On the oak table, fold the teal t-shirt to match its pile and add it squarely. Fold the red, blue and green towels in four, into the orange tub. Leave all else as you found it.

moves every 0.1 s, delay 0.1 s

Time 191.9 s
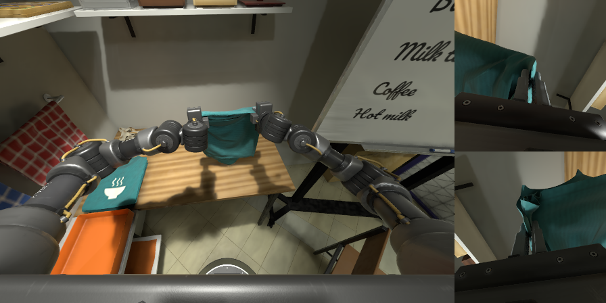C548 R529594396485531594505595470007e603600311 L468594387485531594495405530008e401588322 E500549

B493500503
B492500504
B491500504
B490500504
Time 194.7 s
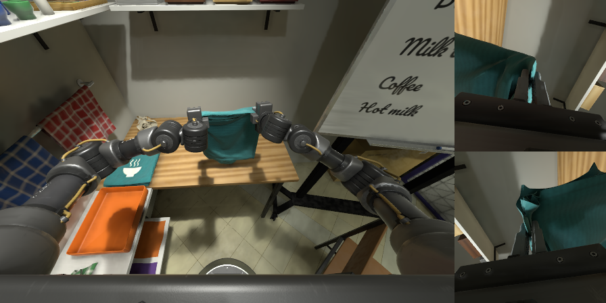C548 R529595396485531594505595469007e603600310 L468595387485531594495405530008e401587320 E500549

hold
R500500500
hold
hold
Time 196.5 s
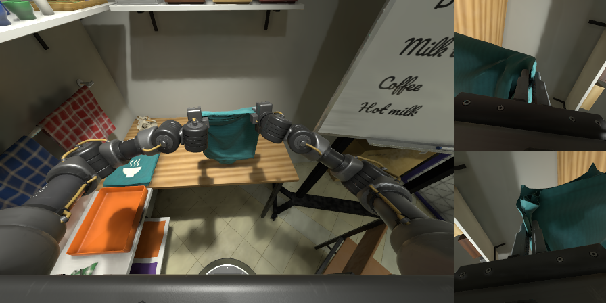C548 R529595396485531594505595470007e603600310 L468594387485531594495405530008e401587320 E500549

R491498463502505500500 L492499478502505500500
R494498467502505500500 L492498480502505500500
R497499471502505500500e501425527 L493499482501505501500
R499500472501506500500e490438522 L494500482502505501500e484494493
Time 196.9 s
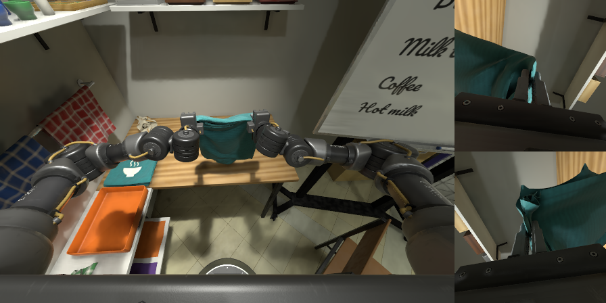C548 R526594383491528595503596472007e607582317 L465594379492528596497404528008e394586318 E500549

R497500467502508500500e479459518 L495500479502507500500e480488494
R496501465501508500500e476477514 L495499476502507500500e480487493
R496503469500505500500e483496508 L495504476499504500500e487501491
R497509476497502500500e491508502 L496510479497501500500
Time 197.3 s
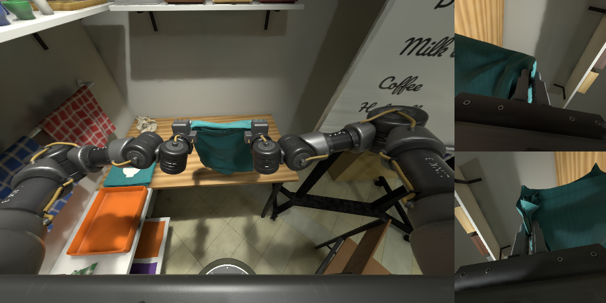C548 R525594370499526596500596474007e601562324 L462594370500526596500404526008e386583315 E500549

R499517481496501500500e494511501 L498517482496500500500
R500522485496500500500e494509501 L500521485496500500500
R499524487496500500500e494509501 L499523487496500501500
R498524488495500500500e495513499 L498525488495500500500
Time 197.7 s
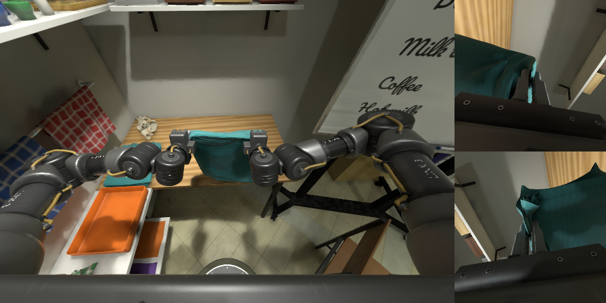C548 R524601362500532595500595468007e598566325 L461601363501532595500405532008e384587312 E500549

R497524489493500500500e499520496 L498525489493500500500
R498527490491500500500e502527493 L499527489491500500500
R500528491490500500500e502528491 L499528490490500500500
R500530491491500500500 L499529491491500500500
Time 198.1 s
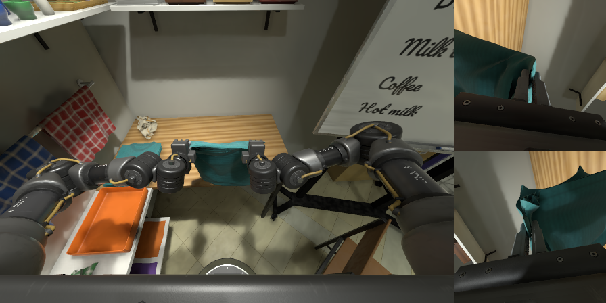C548 R523612358500542591500591458007e598573324 L461612359501542591500409542008e384592309 E500549

R500530492492500500500 L499530492492500500500
R499531492492500500500 L499531493492500500500
R499532493492500500500 L499532494492500500500
R499532494492500500500 L500533494492500500500
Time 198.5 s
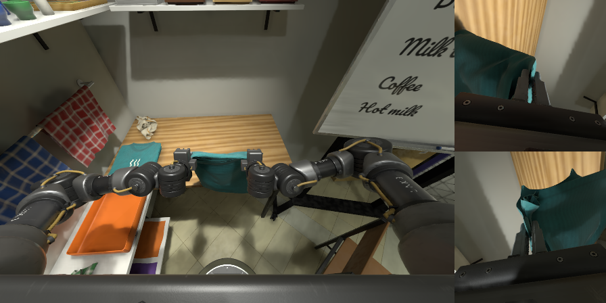C548 R523624355500552585500585448007e598584320 L460624356500552585500415552008e383600303 E500549

R500533495492500500500 L500533495491500500500
R500534497490500500500 L501534497490500500500
R499536498487500500500 L501536498487500500500
R499539498485500500500 L501538499485500500500
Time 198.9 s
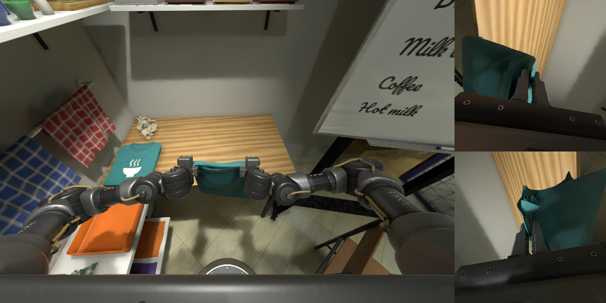C548 R522638353501563577500577437007e599598313 L461638355500563578500422563008e384610295 E500549

R499542499483500500500 L499543499483500500500
R500544500482500500500 L499545500483500500500
R501545502483500500500 L499545501483499500500
R501544503484500500500 L499543503483499501500
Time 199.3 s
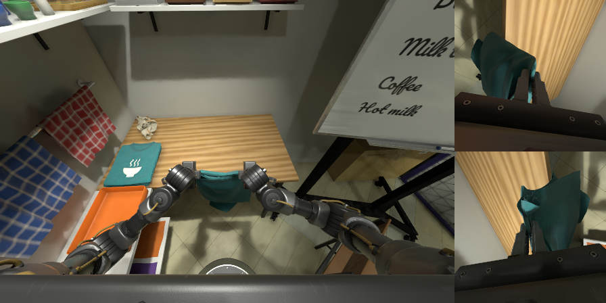C548 R522655354500580560500560420007e589627290 L460656355501580560500440580008e405637272 E500549

R500541503485500500500 L499540503484500501500
R500535502486500500500 L499534503487500500500
R500527502489500500500 L500526502490500500500
R499517501493500500500 L501517501493500500500
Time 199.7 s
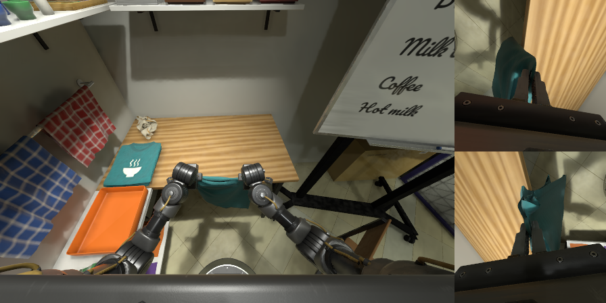C548 R523671354500591541500541409007e570639274 L460671355500591542500458591008e426643265 E500549

R499508500 L501508500
R500502500
hold
hold
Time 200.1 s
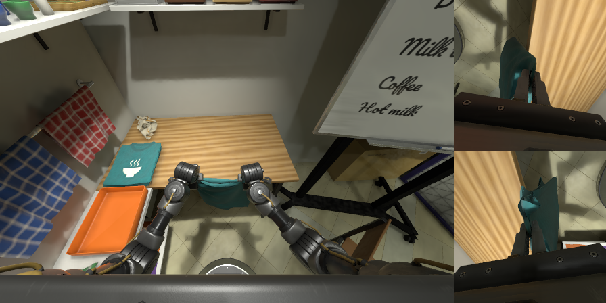C548 R523675354500593538500538407007e565640272 L460675356500592538501462592008e430643266 E500549

L500499500499500500500
hold
hold
hold
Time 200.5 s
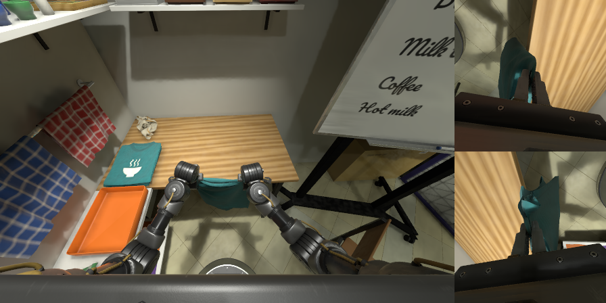C548 R523675355500593538500538407007e565640272 L460675356500593537501463593008e430643266 E500549

R500499500499500500500
hold
hold
hold
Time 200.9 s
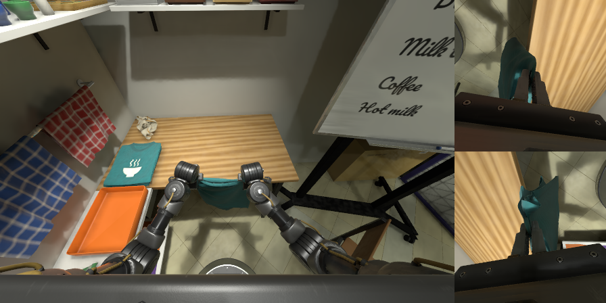C548 R523674355500593537500537407007e564640273 L460675356500593537501463593008e430643266 E500549

hold
hold
hold
hold
B503500500
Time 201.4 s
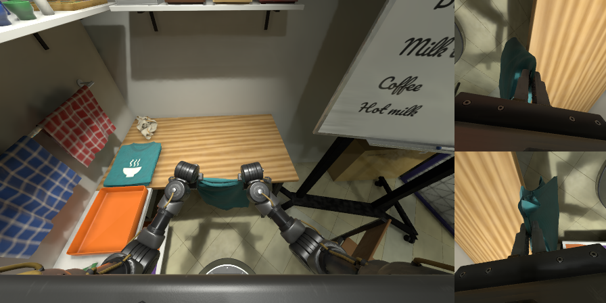C548 R523674355500593537500537407007e564640273 L460675356500593537501463593008e430643266 E500549

B511500501
B520500502
B528500503
B536500504
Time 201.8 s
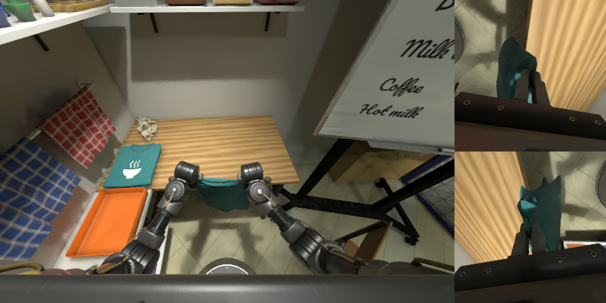C548 R523674355500593538500538407007e564640274 L460674356500593538501462593008e430643268 E500549

B544500504
B550500505
B556500506
B561500507
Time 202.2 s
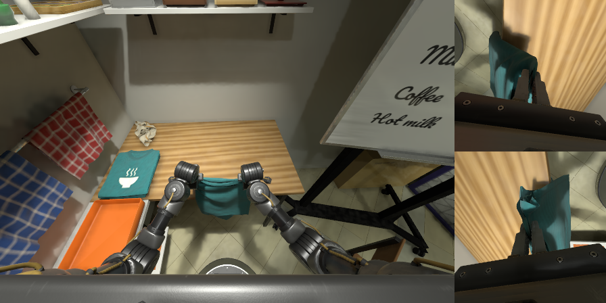C548 R523674355500593538500538407007e564640273 L460674356500593538501462593008e430643267 E500549

B566501507
B568501507
B568500505
B570500505
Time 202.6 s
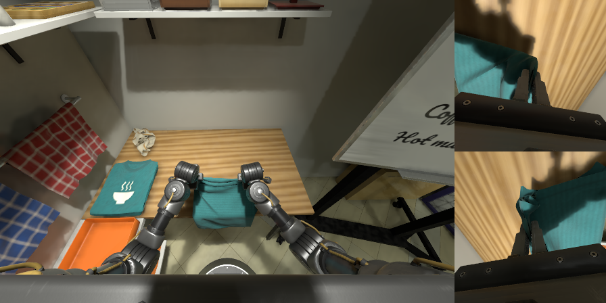C548 R523674355500593537500537407007e564640272 L460675355500593537501463593008e430643266 E500549

B569501508
B566501508
B564500505
B560500504
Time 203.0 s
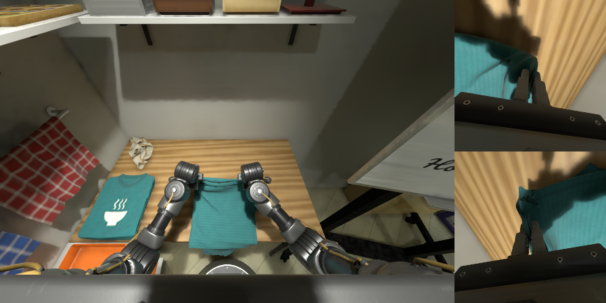C548 R522674355500593537500537407007e564640272 L460675355500593537501463593008e430643266 E500549

B554500506
B548500506
B540500504
B533500503
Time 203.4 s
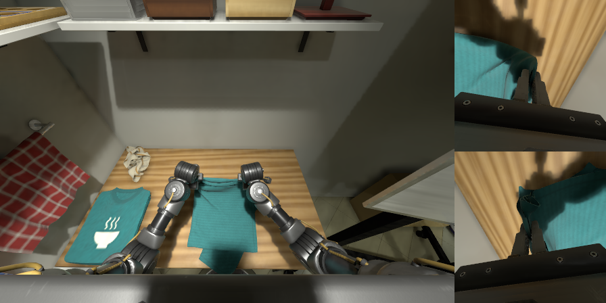C548 R523675354500593537500537407007e564640272 L460675355500593537501463593008e430643265 E500549

B525500503
B516500502
B508500501
hold
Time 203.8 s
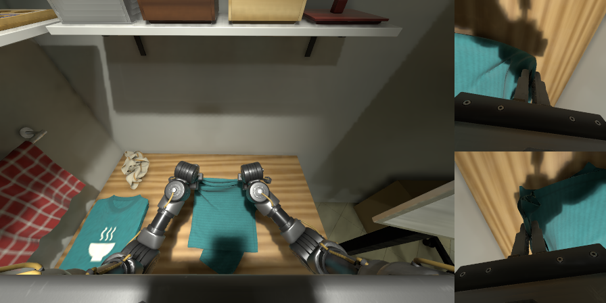C548 R523675354500593537500537407007e564640272 L460675355500593537501463593008e430643265 E500549

hold
hold
hold
hold
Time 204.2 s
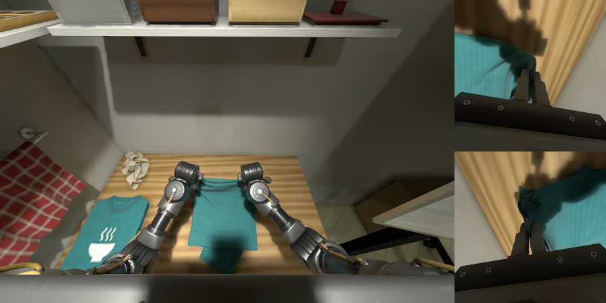C548 R523674355500593537500537407007e564640273 L460674356500593537501463593008e430643266 E500549

hold
hold
L500499499
hold
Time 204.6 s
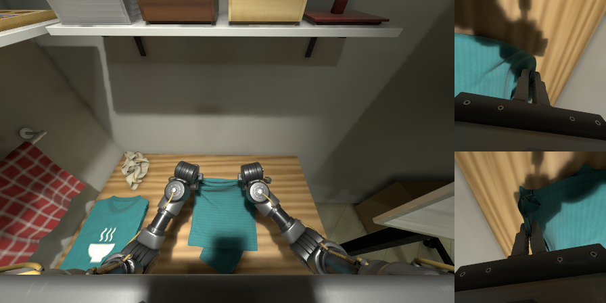C548 R523674355500593537500537407007e564640272 L460675356500593537501463593008e430643266 E500549

R500499500e502505504 L500499500e500506502
Re504509506 Le501511503
Re505512508 Le501514505
Re505513509 Le501515506
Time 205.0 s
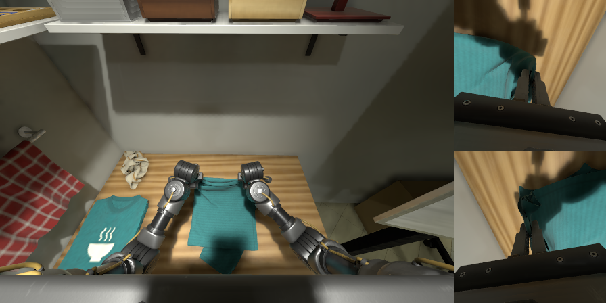C548 R523672355500593537500537407007e565640274 L460672356500593537501463593008e430643266 E500549

R500499500e505515510 Le501517507
Re505516511 Le502519507
Re505516512 Le502519508
Re504516512 Le502519509
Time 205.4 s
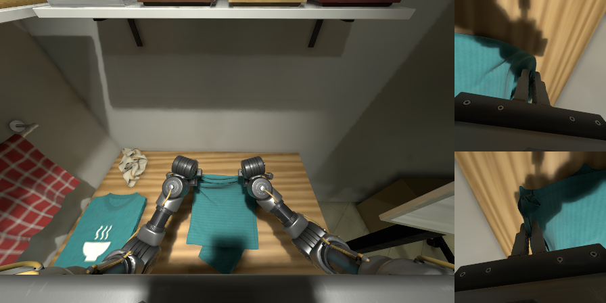C548 R523665355500593537500537407007e567638277 L460665356500593537501463593008e430642269 E500549

Re503516511 Le502518509
R500500500e502515511 L500500500e503517509
Re502513510 Le502515508
Re501511508 Le502512507
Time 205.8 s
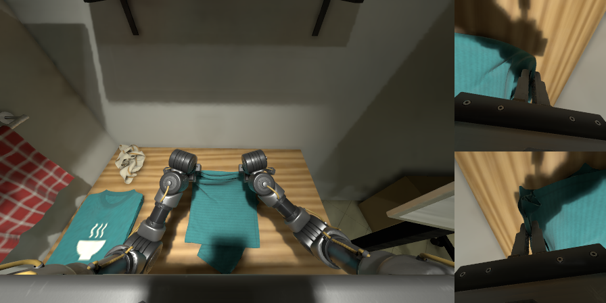C548 R523656355500593537500537407007e569636282 L460656355500593537501463593008e431641272 E500549

Re500509506 L500501500e501510505
R500501500 Le501507504
hold
hold
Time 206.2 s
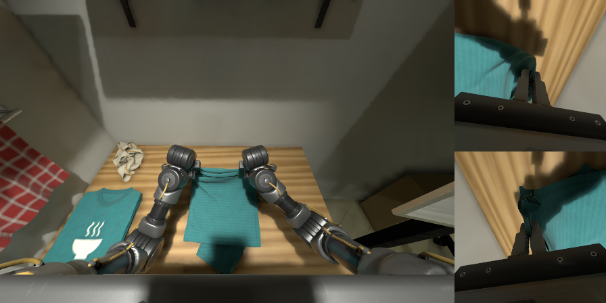C548 R523651355500593537500537407007e569634284 L460651356500593537501463593008e432640274 E500549

hold
R500500499
hold
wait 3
R500507505497500500500 L500507505497500500500
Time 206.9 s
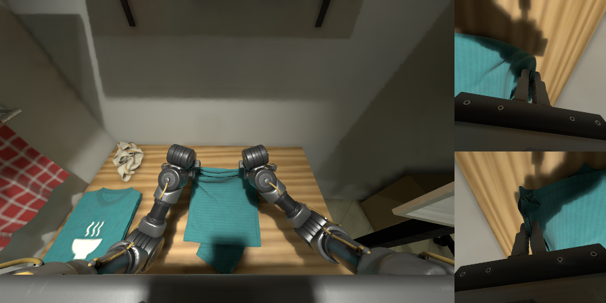C548 R522651355500593537500537407007e569634285 L460651356500593537501463593008e432640275 E500549

R500515511494500500500 L500515512494500500500
R500523516491501500500 L500523519491500500500
R500527519490501500500 L500527522490500500500
R500528519489500499500 L500527522489500500500
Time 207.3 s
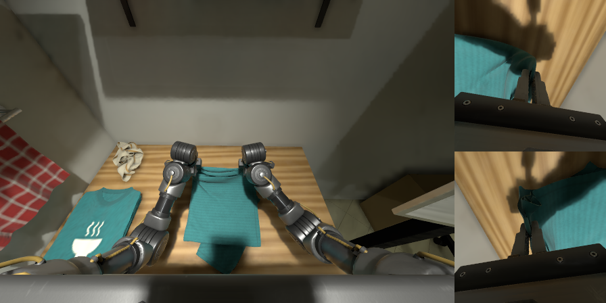C548 R523657359500596529499529404007e563634285 L460658361500596529501471596008e436638278 E500549

R500527518489500499500 L500526521489501500500
R500526517491500500500 L500525520491501500500
R500526517492500500500 L500526519493500500500
R501525517493501500500 L500525519493500500500
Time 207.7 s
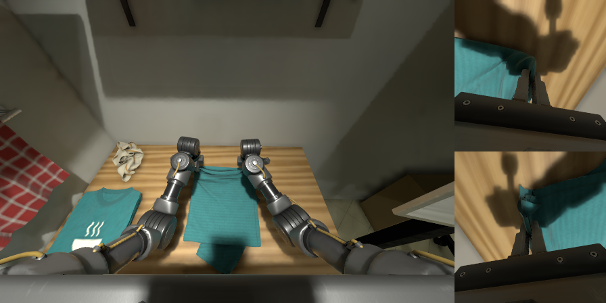C548 R523669367500599515499515401007e552631289 L460669370501599515502485599008e442633287 E500549

R501523516493500500500 L500523518493500501500
R500519513492500500500 L500519515492500501500
R500515510491500500513 L500515512492500500512
R500509507 L500509508494500500500
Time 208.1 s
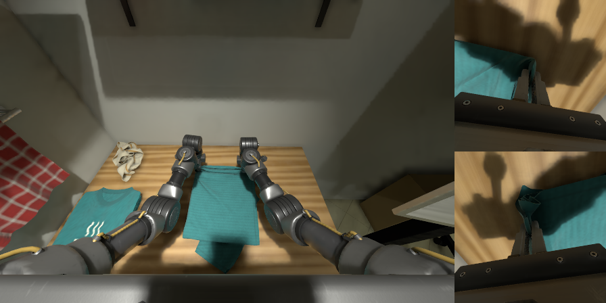C548 R523677373500600504499504400007e545625296 L460678376500600503502497600008e445626297 E500549

R500506505498500500522 L500505506498500500521
R500502506 L500502505
R500499506500500500508 L500499506501500500508
R500499507 L500499507
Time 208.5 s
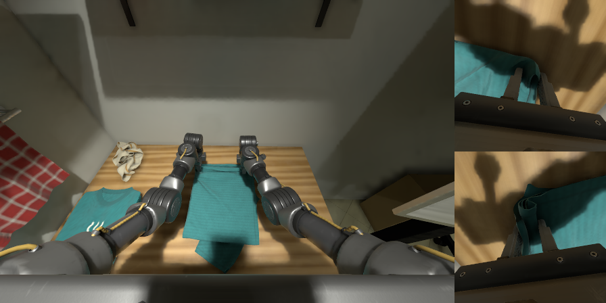C548 R523680375500600500499500400036e542620300 L460680379500600500502500600036e446621302 E500549

R500499508500500500509 L500499507500500500509
R500499507 L500499507
R500498505 L500498506
R500493504 L500493504
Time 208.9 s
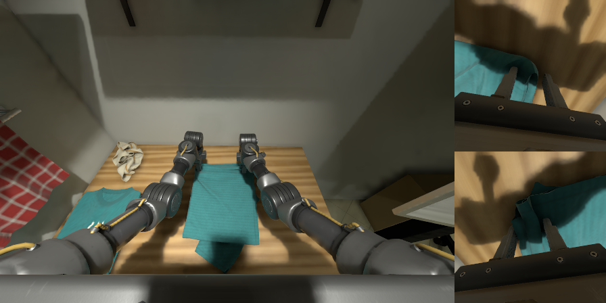C548 R523679378500600500499500400046e542617303 L460679382500600500502500600046e446619305 E500549

R500486504 L500487503
R500483503 L500483503
R500483502 L500483502
R500489501 L500489501
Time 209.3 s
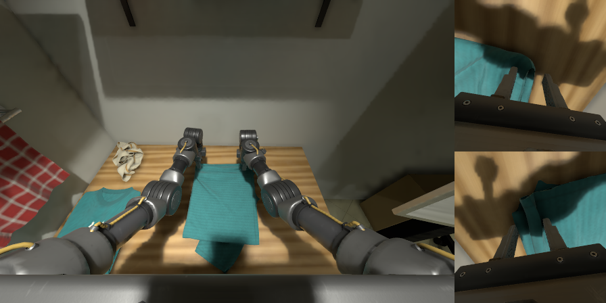C548 R523674379500600500499500400046e542616305 L460674383500600500502500600046e446617306 E500549

L500495500
hold
hold
hold
R499500498500496500497 L502500490500499500497
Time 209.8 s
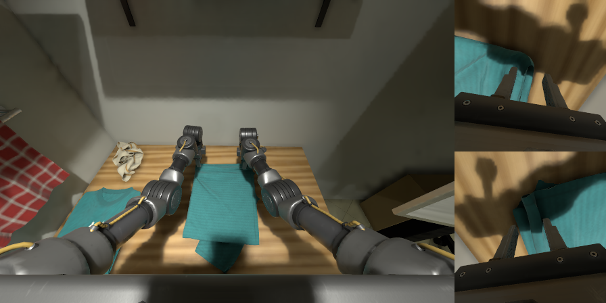C548 R523672379500600500499500400046e542616305 L460672383500600500502500600046e446617307 E500549

R498500496500492500494 L504500479501499500494
R497500493500487500500 L506500466
R497499492500484500492 L507500459501499500495
R497499493500482500500 L508501457501499500500
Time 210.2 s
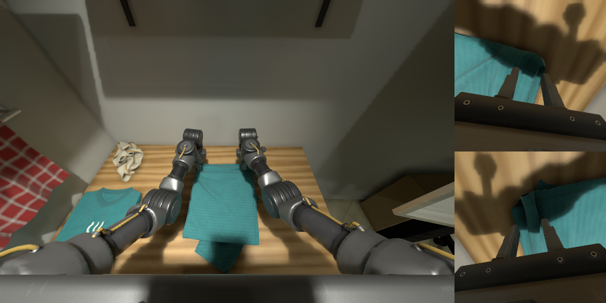C548 R522672378500600500509500400040e543617303 L462672376500600501501499600040e446624299 E500549

R496500493500481500496 L508501458501499500496
R496501493500481500500 L507501461501499500500
R496500494500481500496 L506501463500499500496
R497500494500482500500 L506501465500499500500
